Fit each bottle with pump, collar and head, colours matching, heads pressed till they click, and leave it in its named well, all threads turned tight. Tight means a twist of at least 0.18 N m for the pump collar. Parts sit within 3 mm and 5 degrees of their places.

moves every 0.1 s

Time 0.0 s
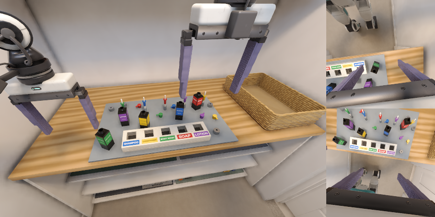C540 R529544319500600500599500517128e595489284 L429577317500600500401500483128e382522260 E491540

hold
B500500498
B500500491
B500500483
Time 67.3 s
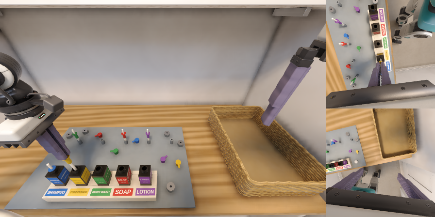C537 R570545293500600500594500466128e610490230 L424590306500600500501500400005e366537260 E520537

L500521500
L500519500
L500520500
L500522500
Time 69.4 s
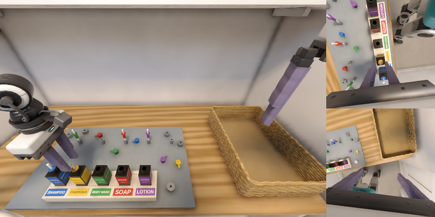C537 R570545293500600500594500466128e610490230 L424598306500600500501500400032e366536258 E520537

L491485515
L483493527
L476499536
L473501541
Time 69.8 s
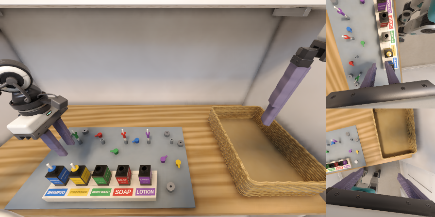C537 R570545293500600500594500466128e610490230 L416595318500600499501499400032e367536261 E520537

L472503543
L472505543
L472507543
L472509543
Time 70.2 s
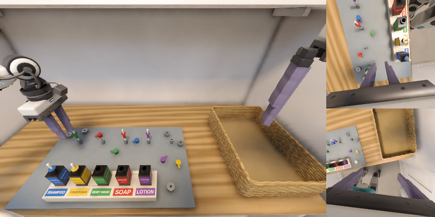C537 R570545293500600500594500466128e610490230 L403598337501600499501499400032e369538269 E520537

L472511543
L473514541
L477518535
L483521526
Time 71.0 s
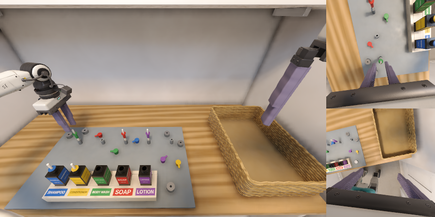C537 R570545293500600500594500466128e610490230 L391608355500600500501500400032e375542282 E520537

L500500500
hold
L500501500
L500505500
L501509499
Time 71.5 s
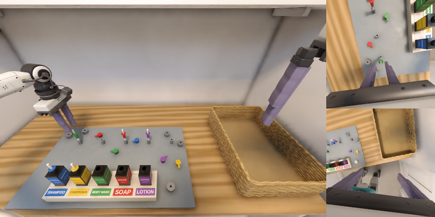C537 R570545293500600500594500466128e610490230 L391610355500600500501500400032e375542282 E520537

L501515499
L500518499
L500515500
L500510500
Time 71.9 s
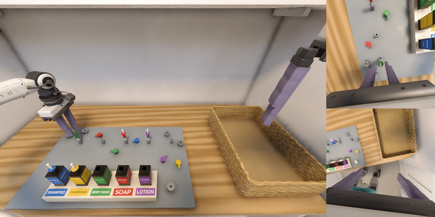C537 R570545293500600500594500466128e610490230 L391616355500600500501500400032e375543282 E520537

L500505500
hold
hold
L500500500500500501468
hold
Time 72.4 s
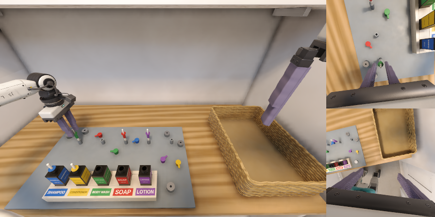C537 R570545293500600500594500466128e610490230 L391617355500600500501500400032e375543282 E520537

hold
hold
hold
hold
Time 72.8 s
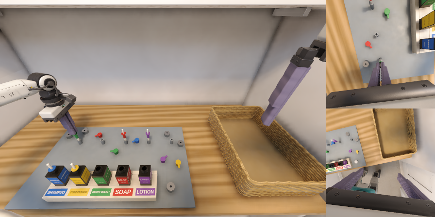C537 R570545293500600500594500466128e610490230 L391617355499600500501500400005e375543282 E520537

hold
hold
L500491500
L500481500
L501470499
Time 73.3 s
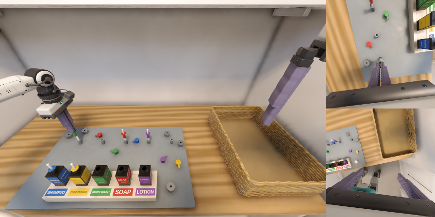C537 R570545293500600500594500466128e610490230 L391612355499600500501500400005e375542282 E520537

L504462496
L514461486500500500500
L525465477
L531471470
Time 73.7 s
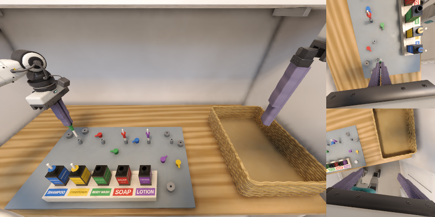C537 R570545293500600500594500466128e610490230 L399595348499600501501501400005e373540279 E520537

L535476467
L536481466
L537484465
L538486464
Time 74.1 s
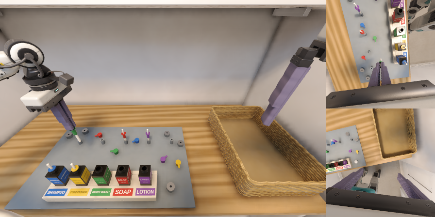C537 R570545293500600500594500466128e610490230 L415587333499600501501501400005e371538275 E520537

L539487464
L540489464
L540491464
L539493463
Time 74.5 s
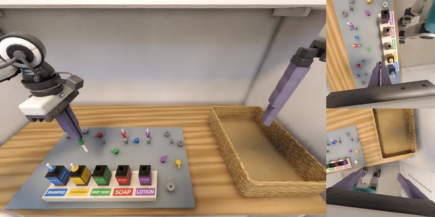C537 R570545293500600500594500466128e610490230 L431582317499600501501501400005e372538277 E520537

L539495464
L533499470
L524504478
L513507488
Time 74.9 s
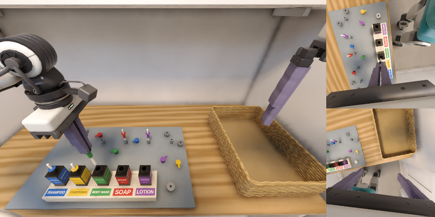C537 R570545293500600500594500466128e610490230 L443582306499600501501501400005e376539284 E520537

L505508495
L501505499
hold
hold
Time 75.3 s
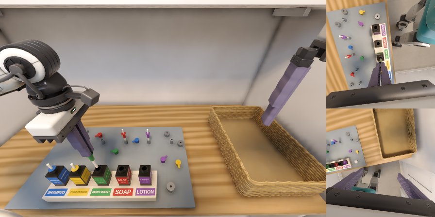C537 R570545293500600500594500466128e610490230 L444584305499600500501500400005e376540284 E520537

L500507501
L500514501500500499500
L500520501
L500523500
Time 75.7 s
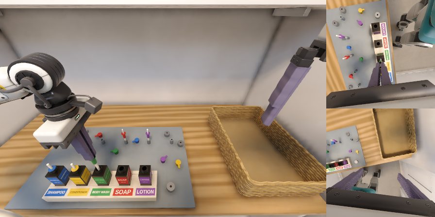C537 R570545293500600500594500466128e610490230 L444591306500600500501500400005e375540282 E520537

L500522500500500500500
L500519500
L500520500
L500523500
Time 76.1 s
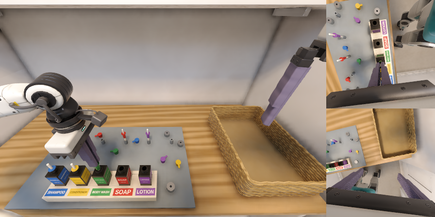C537 R570545293500600500594500466128e610490230 L444600306500600500501500400005e374541281 E520537

L500520500
L500515500
L500508500
L500502500
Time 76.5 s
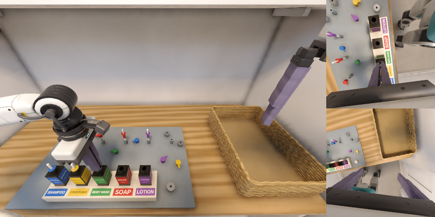C537 R570545293500600500594500466128e610490230 L444606306500600500501500400005e373542280 E520537

hold
hold
L500500500500500500527
hold
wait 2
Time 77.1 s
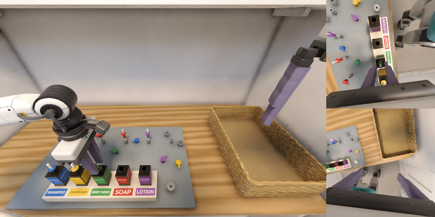C537 R570545293500600500594500466128e610490230 L444606306500600500501500400032e373542280 E520537

hold
hold
L500495500
L500487500
L500480501
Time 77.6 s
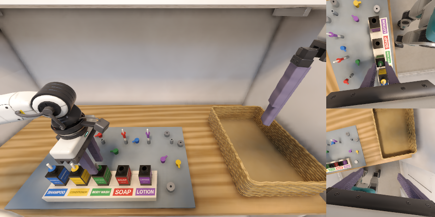C537 R570545293500600500594500466128e610490230 L444603306500600500501500400032e374541280 E520537

L501478502
Re500500500 L502482512e505497510
L504490527
L506497541
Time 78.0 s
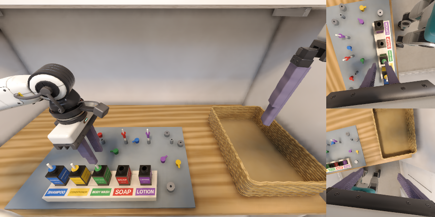C537 R570545293500600500594500466128e610490230 L445595312500600500501500400032e376541285 E520537

L507503548
L507505551
L507507552
L507510552
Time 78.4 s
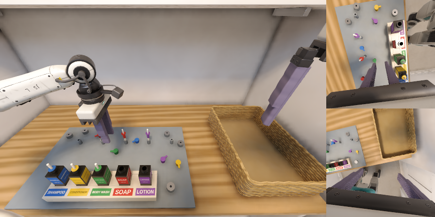C537 R570545293500600500594500466128e610490230 L448597334500600499501499400032e385544296 E520537

L508513552
L507517546
L505522537
L503521525
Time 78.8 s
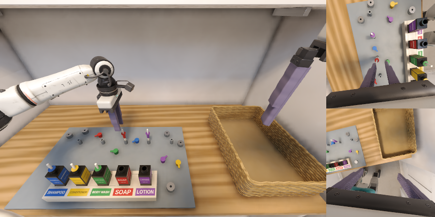C538 R570545293500600500594500466128e610490230 L451604353500600499501499400032e395548305 E520537

L501514512
L500508503
hold
hold
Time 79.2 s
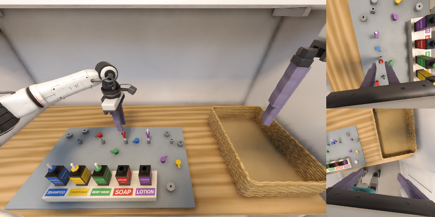C537 R570545293500600500594500466128e610490230 L451608356500600500501500400032e396549306 E520537

hold
L500505499
L500510499
L500515499
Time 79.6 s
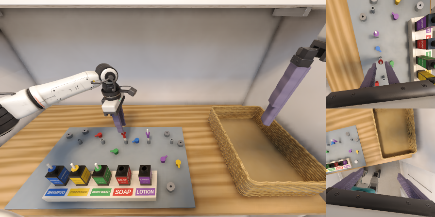C537 R570545293500600500594500466128e610490230 L451611356500600500501500400032e396550305 E520537

L500518500
L500515500
L500510500
L500505500
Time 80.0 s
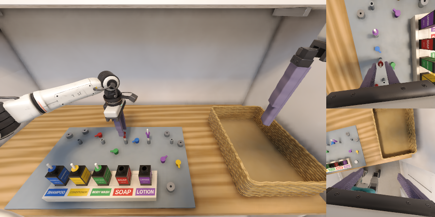C537 R570545293500600500594500466128e610490230 L451617356500600500501500400032e396552305 E520537

hold
hold
L500499500500500500468
hold
L500500500
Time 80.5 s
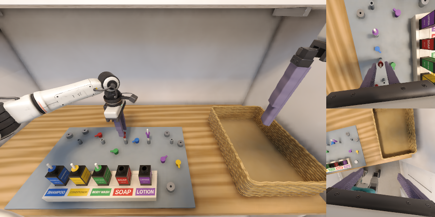C537 R570545293500600500594500466128e610490230 L451617356500600500501500400024e396552305 E520537

hold
hold
hold
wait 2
L500491500
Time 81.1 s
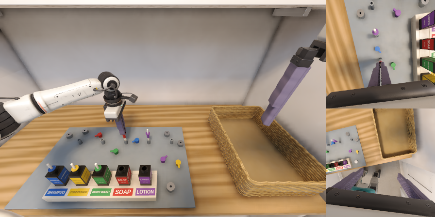C537 R570545293500600500594500466128e610490230 L451617356500600500501500400005e396552305 E520537

L500480500e500490502
L501466498
L502458492
L505458479
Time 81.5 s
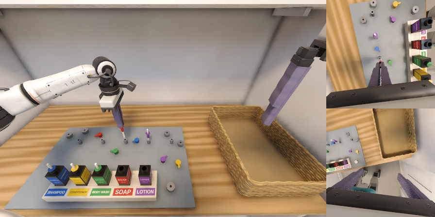C537 R570545293500600500594500466128e610490230 L452601353500600501501501400005e395547305 E520537

L509462466
L511468457
L512474452
L512479450
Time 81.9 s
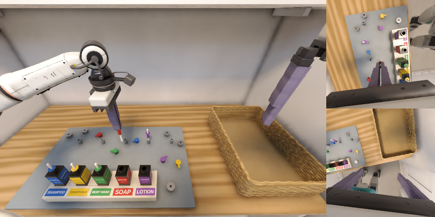C537 R570545293500600500594500466128e610490230 L457588334500600501501501400005e392543303 E520537

L513482449
L514485448e499488500
L513488448e501485500
L511494456e503490502
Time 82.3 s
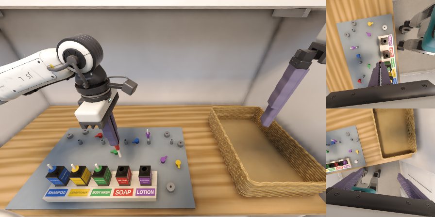C537 R570546293500600500594500466128e610490231 L462583312500600502501502400005e391539303 E520537

L509501467e505495503
L505505482e503501502
L502506494e500503500
hold
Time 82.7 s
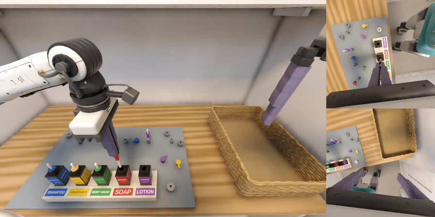C537 R570545293500600500594500466128e610490230 L464584306500600500501500400005e392538303 E520537

L500502500
hold
hold
L500507501
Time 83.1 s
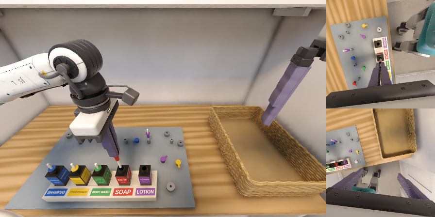C537 R570545293500600500594500466128e610490230 L464584306500600500501500400005e392538303 E520537

L501514502
L500520501
L500523500
L500521500
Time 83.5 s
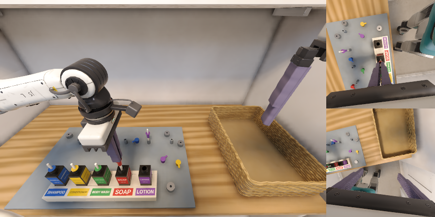C537 R570545293500600500594500466128e610490230 L464593306500600500501500400005e391541302 E520537

L500519500
L500521500
L500523500
L500520500
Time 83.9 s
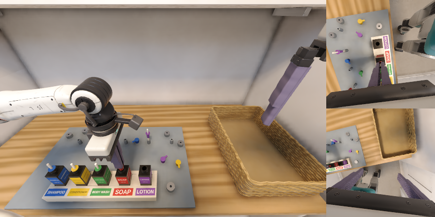C537 R570545293500600500594500466128e610490230 L464603306500600500501500400005e390545301 E520537

L500515500
L500508500
hold
hold
L500500500500500500527
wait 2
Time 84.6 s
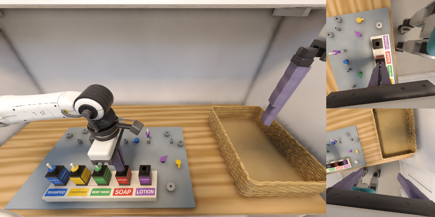C537 R570545293500600500594500466128e610490230 L464606306500600500501500400005e390546301 E520537

hold
hold
hold
L500498500
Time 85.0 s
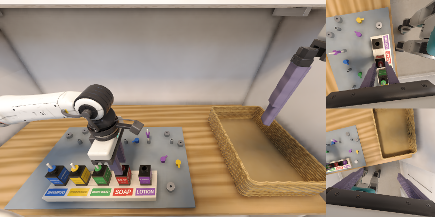C537 R570545293500600500594500466128e610490230 L464606306500600500501500400032e390546301 E520537

L500490501
L500482501
L501479502
L503480506
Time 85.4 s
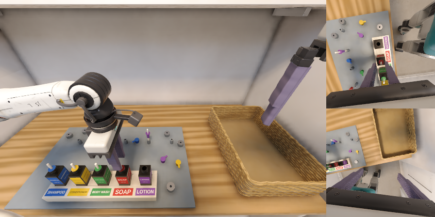C537 R570545293500600500594500466128e610490230 L465598307500600500501500400032e390544302 E520537

L507487520e511492509
L512494536e516497513
L515500546e522502516
L517504550e523503516
